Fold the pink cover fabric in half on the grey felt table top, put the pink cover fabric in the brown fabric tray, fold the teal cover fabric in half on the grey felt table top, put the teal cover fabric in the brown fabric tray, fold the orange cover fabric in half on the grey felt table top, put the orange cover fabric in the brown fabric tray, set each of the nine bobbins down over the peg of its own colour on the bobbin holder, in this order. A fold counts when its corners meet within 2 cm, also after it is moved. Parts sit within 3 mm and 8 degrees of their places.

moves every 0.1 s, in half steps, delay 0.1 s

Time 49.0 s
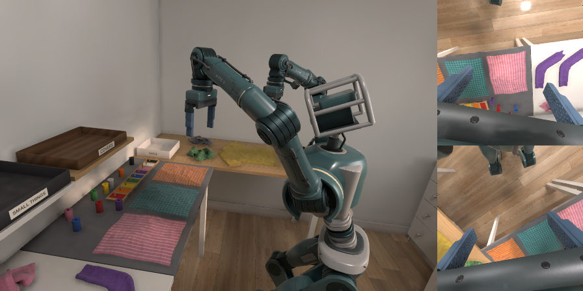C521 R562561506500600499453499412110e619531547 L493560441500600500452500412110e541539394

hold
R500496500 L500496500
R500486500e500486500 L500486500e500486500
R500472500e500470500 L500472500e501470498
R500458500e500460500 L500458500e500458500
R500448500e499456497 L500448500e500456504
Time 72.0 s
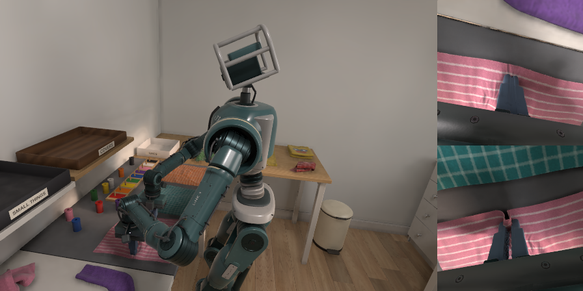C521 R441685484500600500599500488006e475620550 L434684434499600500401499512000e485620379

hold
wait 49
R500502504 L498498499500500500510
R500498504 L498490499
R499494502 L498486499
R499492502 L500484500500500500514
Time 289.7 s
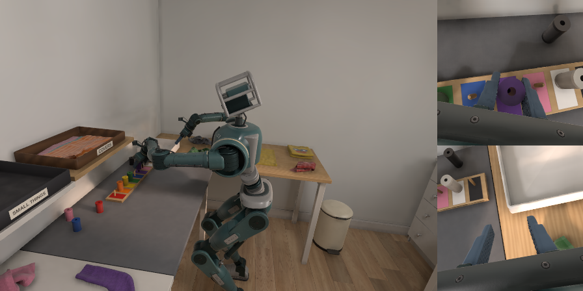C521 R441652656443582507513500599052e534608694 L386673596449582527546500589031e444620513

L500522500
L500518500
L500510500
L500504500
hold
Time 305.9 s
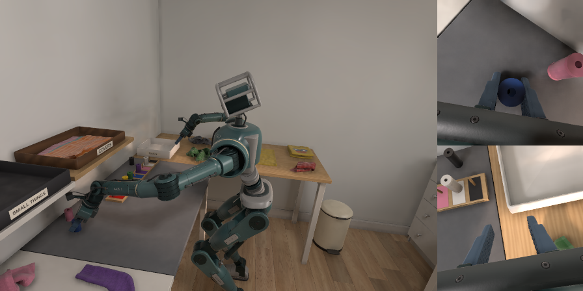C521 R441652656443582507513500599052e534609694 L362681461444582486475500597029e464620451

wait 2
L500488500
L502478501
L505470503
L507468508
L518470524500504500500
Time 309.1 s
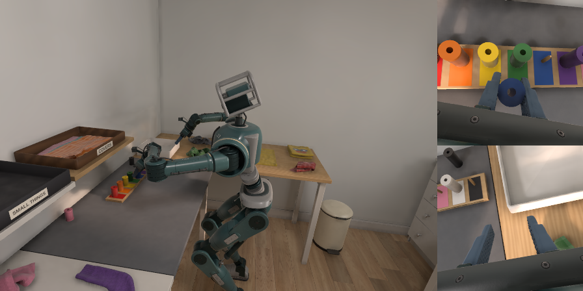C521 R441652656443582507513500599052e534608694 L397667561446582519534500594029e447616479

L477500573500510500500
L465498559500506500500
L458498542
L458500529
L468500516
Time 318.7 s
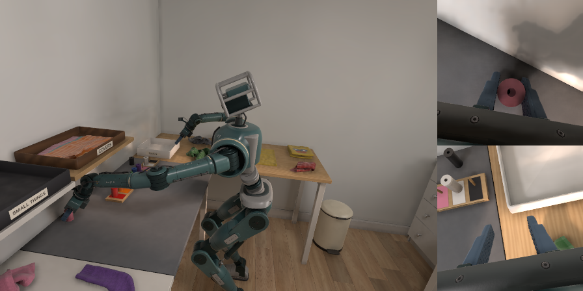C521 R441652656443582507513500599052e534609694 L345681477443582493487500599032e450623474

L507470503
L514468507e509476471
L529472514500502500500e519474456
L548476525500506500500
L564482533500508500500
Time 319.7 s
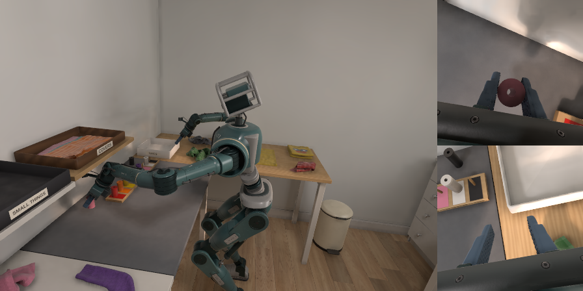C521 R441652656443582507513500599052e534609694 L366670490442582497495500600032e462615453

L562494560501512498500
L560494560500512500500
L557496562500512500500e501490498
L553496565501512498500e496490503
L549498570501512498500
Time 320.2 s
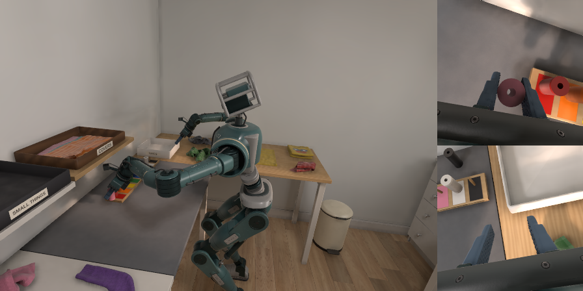C521 R441652656443582507513500599052e534609694 L383668506442582503506500600032e465614449

L544500572500510500500
L539500576500510500500
L534498578501512498500
L529500580501512498500
L523500582500512500500
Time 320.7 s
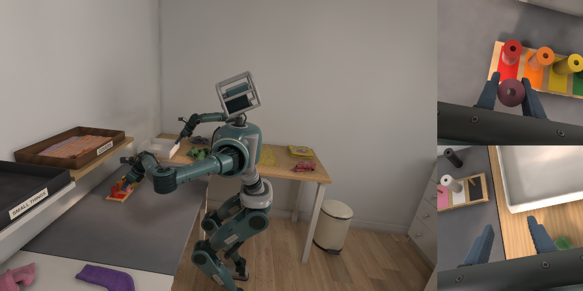C521 R441652656443582507513500599052e534609694 L394667526443582509516500599032e460615455

L521500583500510500500
L518500584500510500500
L514500582500510500500
L512500583500510500500
L509500584500510500500e473496562
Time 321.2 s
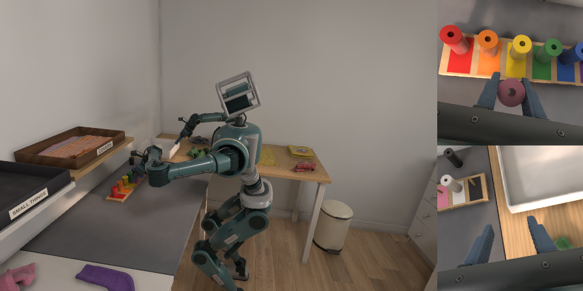C521 R441652656443582507513500599052e534609694 L400667548445582515526500597032e451616469

L506500585502510501500
L503498583502510501500
L502498585500510500500
L500500584500510500500
L498500583500508500500
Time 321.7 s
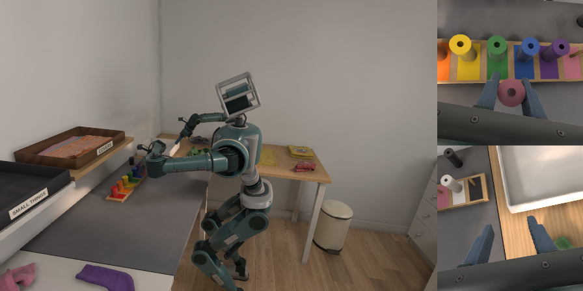C521 R441652656443582507513500599052e534609694 L401667571446582520535500594032e445616487

L497500585500508500500
L496500584502510501500
L491498584502510501500
L486498580500508500500
L475498572
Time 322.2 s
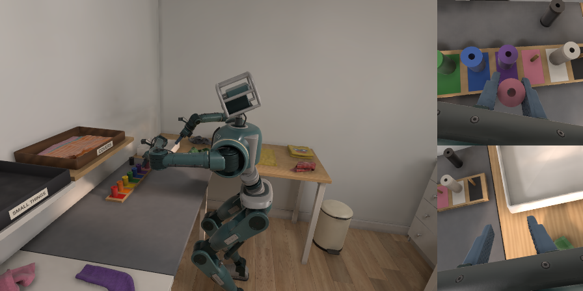C521 R441652656443582507513500599052e534609694 L400667594448582524542500591032e444617508

L463500555502502501500
L455500539502502501500
L457500526
L468500516
L483500508
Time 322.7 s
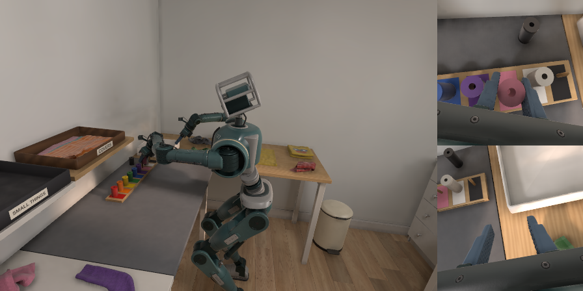C521 R441652656443582507513500599052e534609694 L390667608449582526545499589032e447618525

L492498503
hold
L500500500499500502500
hold
hold
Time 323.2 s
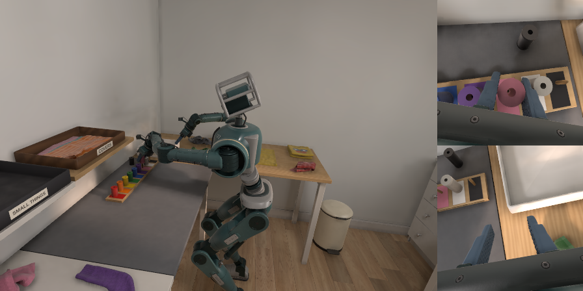C521 R441652656443582507513500599052e534609694 L388667609449582526545500589032e447618527

L499506502
L499510502
L499514502
L500512500
L500514500
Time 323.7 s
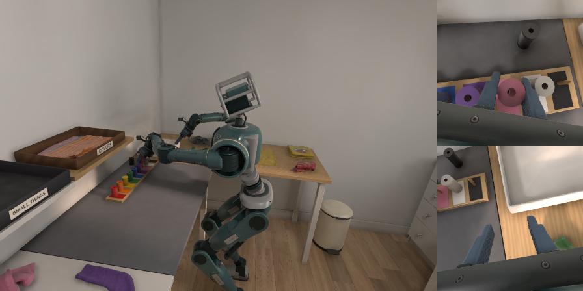C521 R441652656443582507513500599052e534609694 L388669610449582526545500589032e448619528

L500518500
L502522501
L500524500
L500524500
L500520500
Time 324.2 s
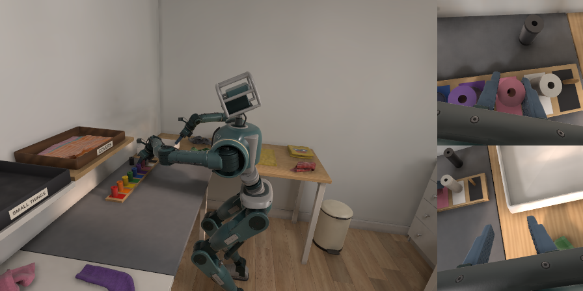C521 R441652656443582507513500599052e534609694 L388674610449582526545500589032e448622528

L500512500
hold
hold
L500500500500500500507
hold
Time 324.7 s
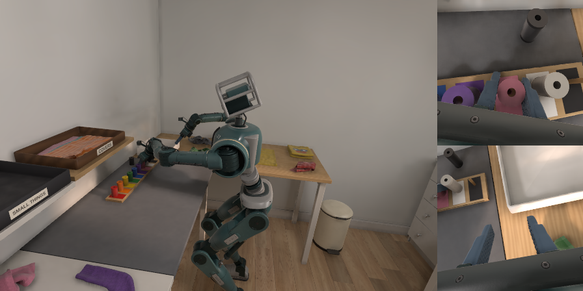C521 R441652656443582507513500599052e534609694 L388677610449582526545500589032e449624529

hold
hold
L501494498
R498500499 L504484497e496484494
R495500497 L506476496
R492502498 L509474495
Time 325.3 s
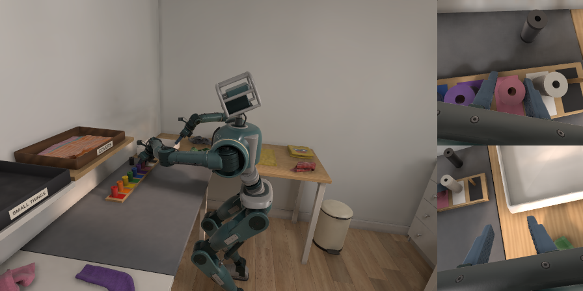C521 R441652656443582507513500599052e534609694 L388676609449582526545500589039e448622528

R487504498 L514472493501500498503
R482502496 L520464490
R473502492 L527464484
R465504490 L535468477
R459506487500500500497 L541472464498498499506
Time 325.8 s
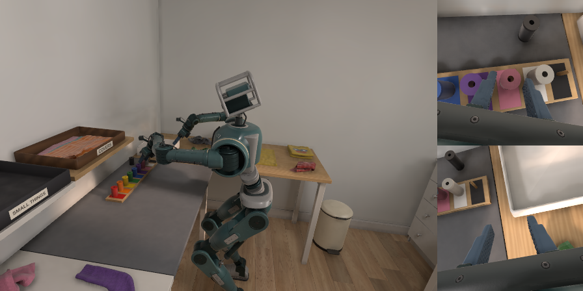C521 R436653655443582507513500599052e529608693 L393667607449582526545499589042e446617522

R457508484 L545474446498496499500
R456512481 L541478431500494500504
R458514482 L537484422500492500500
R459512483 L532488418500490500503
R462510482 L530488417500490500500
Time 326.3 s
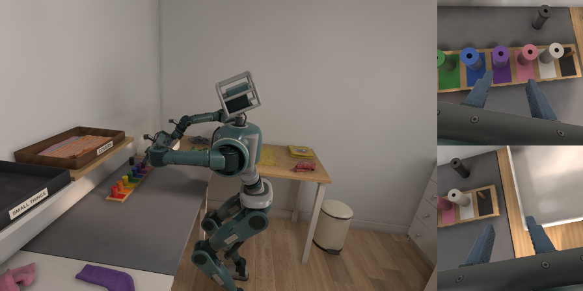C521 R425655651444582507513500599049e516607691 L404661592447582524541500591052e443614505

R463512480500498500497 L527488415498490499503e506482427
R463512480e464496487 L527490415499490497500
R460512481 L526492417499490497504
R459512479499498502500 L527492420500490500500
R459516479 L525494423500490500505
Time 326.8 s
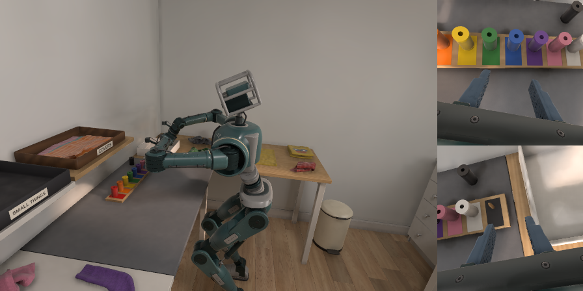C521 R414658646444582507512500599046e505607687 L412657569446582519533500595062e445610484

R459512479 L523490427498490499500
R457510478 L523490427498490499504
R457512478 L523492429500490500500
R457512475500498500500 L521494428500488500505
R457512475 L519494427498488499500
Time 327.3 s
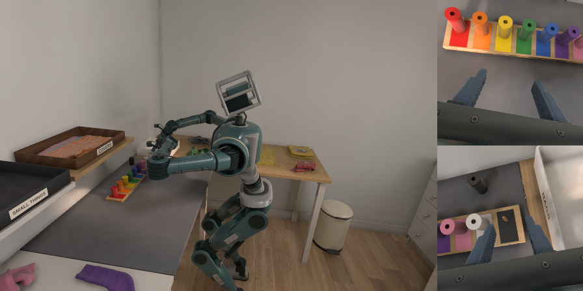C521 R403662640443582506511500599046e494609681 L419655549444582514524500597071e452609467

R457512475500500500497 L517492431498490499503
R461512475500500500500 L517494437501490498500
R469510481 L513496449501492498500
R479506488 L509498467500494500500
R489502495 L504498482
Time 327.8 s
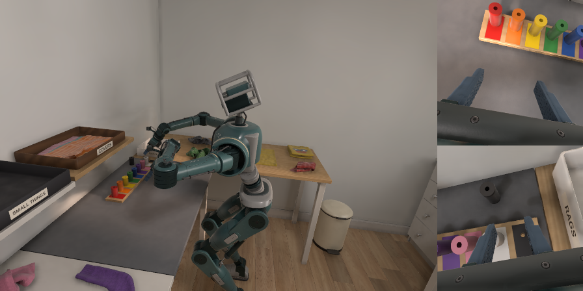C521 R392665634444582506510500599043e484611673 L424653532443582509514499599079e462608452

R496502498
Re498494499
R500500500
hold
hold
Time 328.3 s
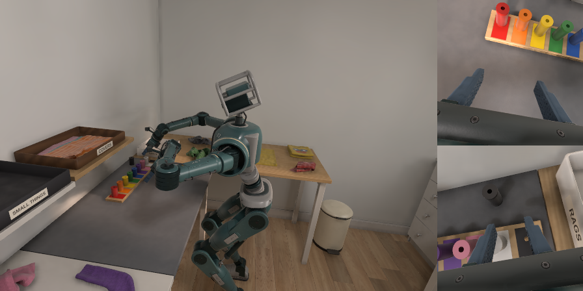C521 R390666633443582506510500599043e482610672 L424653529443582508513500599079e463609450

R489502495
R478504490
R465510486
R456514481
R453518482
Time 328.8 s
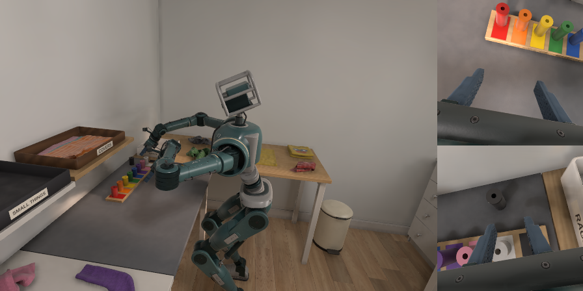C521 R386667631443582506510500599043e479611668 L424653529443582508513500599079e463608450

R454520485
R456524490
R459524494
R469524496
R477520498
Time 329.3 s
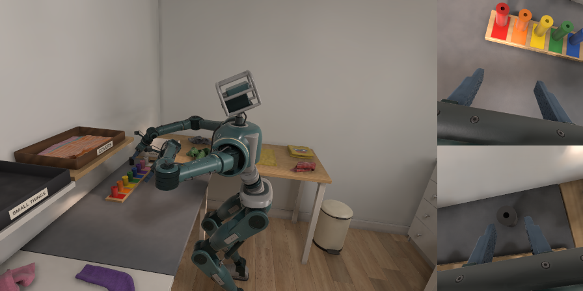C521 R374673628443582506510500599043e471615657 L424653529443582508513500599079e463608450

R480518500
R482520500
R483522503
R484522501
R488520503
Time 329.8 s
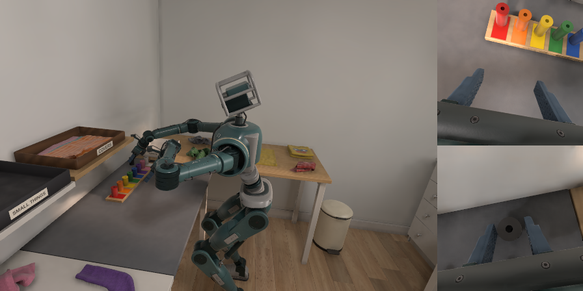C521 R368678628443582506510500599043e468619650 L424653529443582508513500599079e463608450

R490516502
R494508504
R498504499
hold
R500500500500500500497
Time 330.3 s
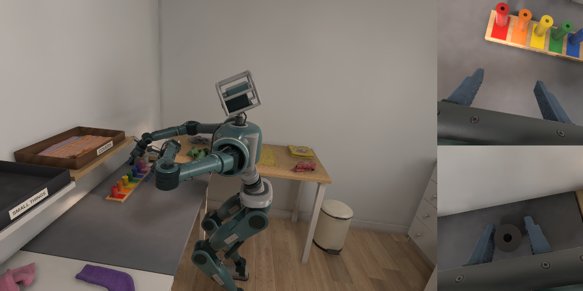C521 R366682628443582506510500599043e467621647 L424653529443582508513500599079e463608450

hold
R500500500500500500497
hold
R500500500500500500497
hold
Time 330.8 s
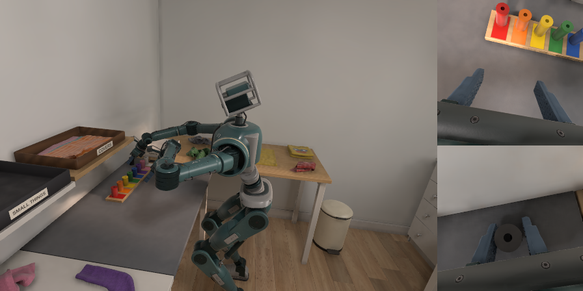C521 R366682628443582506510500599037e467621647 L424653529443582508513500599079e463608450

R500500500500500500497
hold
R500500500500500500497
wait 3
R500488500500500500497
R502476501
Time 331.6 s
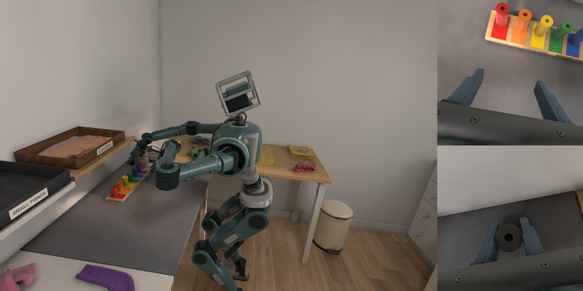C521 R366682628443582506510500599031e467621647 L424653529443582508513500599079e463608450

R503466504
R508464506
R521464517
R536464526e529472556
R550470535e536472564
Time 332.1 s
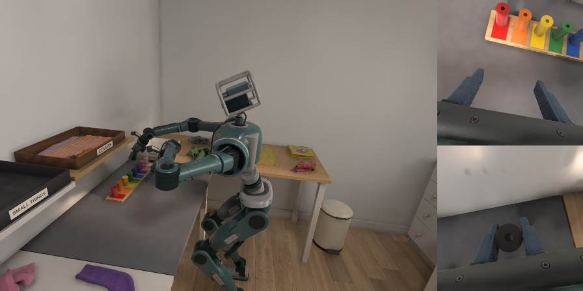C521 R369672630443582506510500599031e469617652 L424653529443582508513500599079e463608450

R559480535e543480567
R558486527
R558498518
R555494510
R554500508
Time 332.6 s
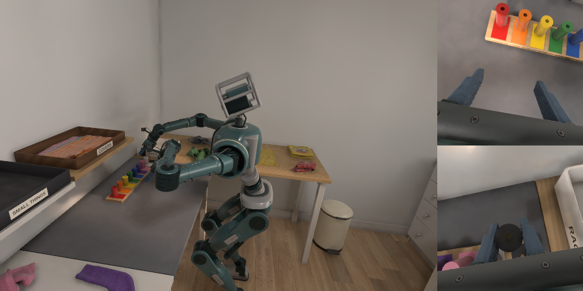C521 R385668637443582506510500599031e480612669 L424653529443582508513500599079e463610450

R540500504
R529500500
hold
hold
R500500500
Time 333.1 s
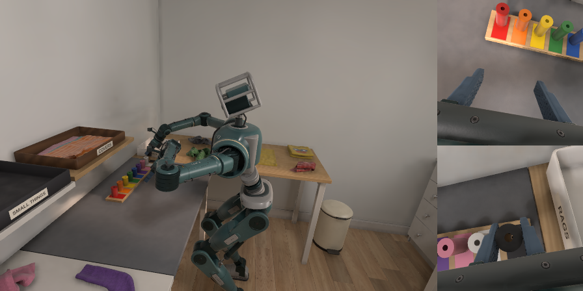C521 R393668638443582506510500599031e486612675 L424653529443582508513500599079e463609450

hold
R500502500
R501506498
R502512496
R501514498
R500514500
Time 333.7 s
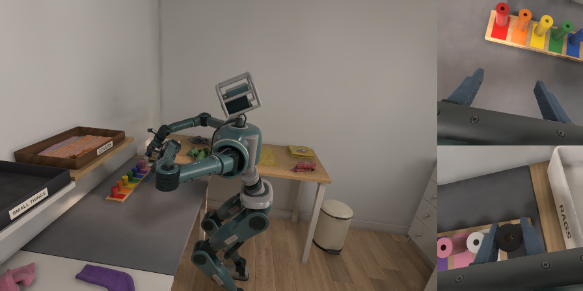C521 R393670638443582506510500599031e486612675 L424653529443582508513500599079e463609450

R500516500
R500518500
R500522500
R500524500
R500524500
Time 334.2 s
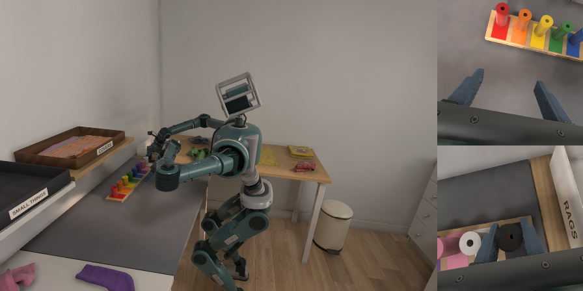C521 R393675638443582506510500599031e486614674 L424653529443582508513500599079e463609450

R500520500
R500512500
hold
hold
R500500500500498500509
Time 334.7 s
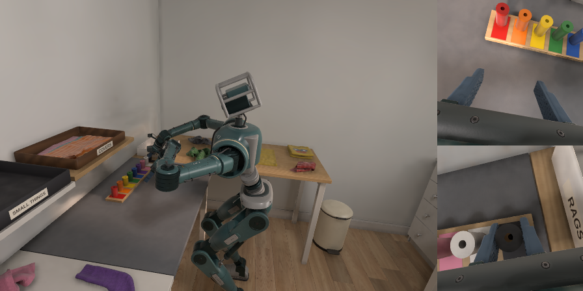C521 R393678638443582506510500599031e485616674 L424653529443582508513500599079e463609450

hold
hold
hold
R502498501
R502488501
R504478500
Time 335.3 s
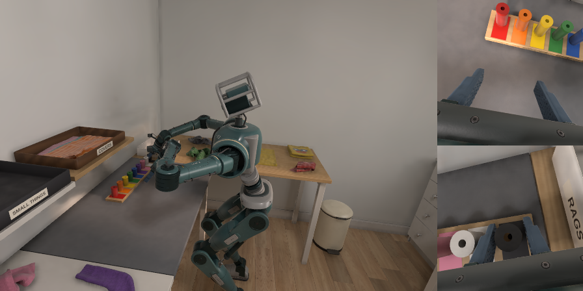C521 R393678638443582505509500600040e486616674 L424653529443582508513500599079e463609450

R507474499
R510470498
R516464499
R523458498500500500508
R533456496
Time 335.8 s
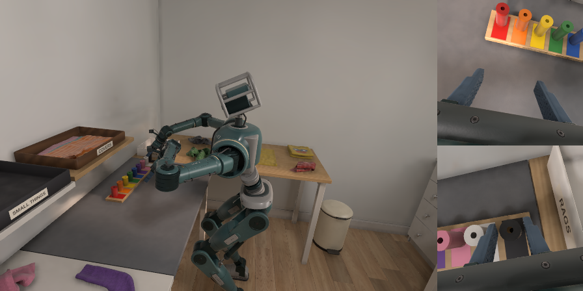C521 R396670638443582505509500600040e488613676 L424653529443582508513500599079e463609450

R543452489500500500518
R555452486
R566454482500500500513
R573458477e534478521
R575466473500500500509e527478513
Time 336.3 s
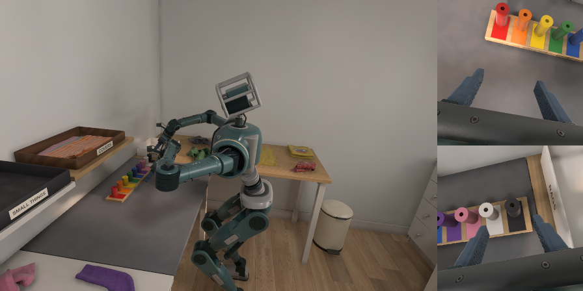C521 R411657634443582505509500600070e495608682 L424653529443582508513500599079e463610450

R568476473
R560486475
R543492483
R526498488
R512500494
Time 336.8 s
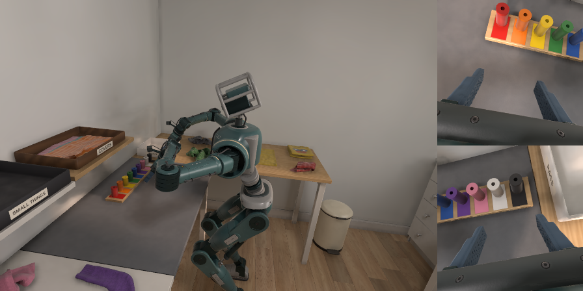C521 R426652628443582505509500600078e502605685 L424653529443582508513500599079e463610450

R503500499501500498503
hold
hold
hold
hold
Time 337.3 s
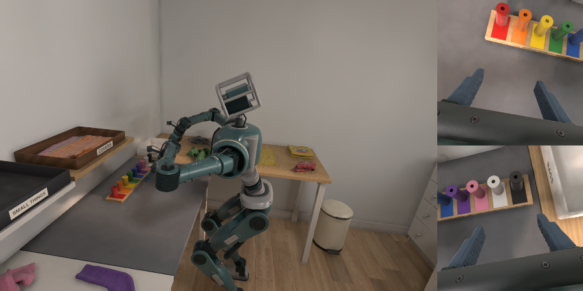C521 R427652627443582506509500600081e502605685 L424653529443582508513500599079e463610450

hold
hold
hold
hold
hold
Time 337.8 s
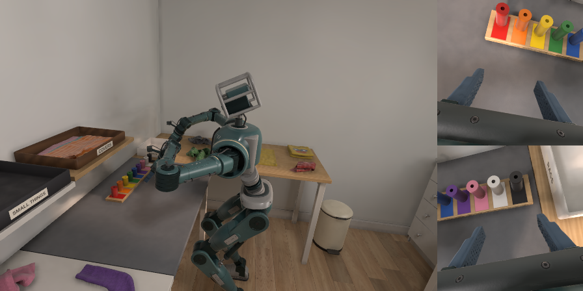C521 R427652627443582506509500600081e502605685 L424653529443582508513500599079e463610450

done
